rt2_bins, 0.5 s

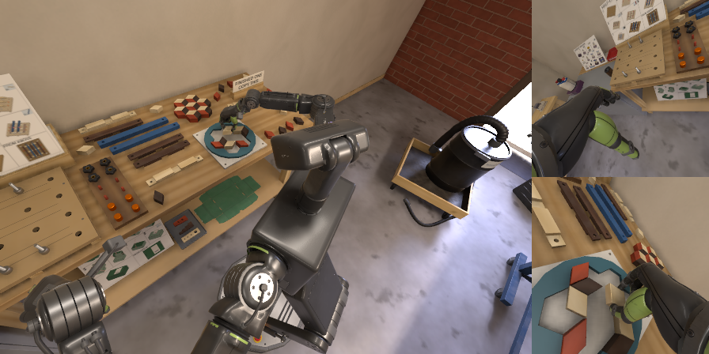R 544 -390 73, 0 -1 -100, 97 22 0, 17, tips 15 25 124, 15 69 125, 7 45 63, -10 42 56, -22 42 51. L 332 428 284, 1 1 -100, -97 -26 -1, 96, tips 15 12 123, 21 -106 124, 4 -106 125, -13 -107 122, -28 -104 102. Base. Camera 11 356 889, 22 -58 -79, -85 -51 14

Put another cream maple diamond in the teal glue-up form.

0 128 129 117 128 128 128 249 128 128 128 128 128 128 128 128 128 128 128 128 128 128 128 128 128 128 128 128 128 0 128 128 128 128 128 128 128 128 128 128 128 128 128 128 128 128 128 128
